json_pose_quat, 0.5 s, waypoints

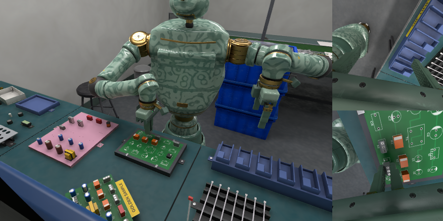R 429 -105 44, 0 0 -100, 97 -23 0, 12. L 405 311 171, -1 0 -100, 100 1 -1, 110. Base. Camera 1070 101 574, -82 -17 -54, -21 98 2
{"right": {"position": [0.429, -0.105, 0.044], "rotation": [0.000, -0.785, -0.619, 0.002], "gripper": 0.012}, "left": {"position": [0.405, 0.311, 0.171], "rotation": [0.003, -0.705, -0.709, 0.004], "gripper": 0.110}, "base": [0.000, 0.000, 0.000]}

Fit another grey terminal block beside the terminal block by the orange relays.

{"right": {"position": [0.428, -0.104, 0.033], "gripper": 0.008}}
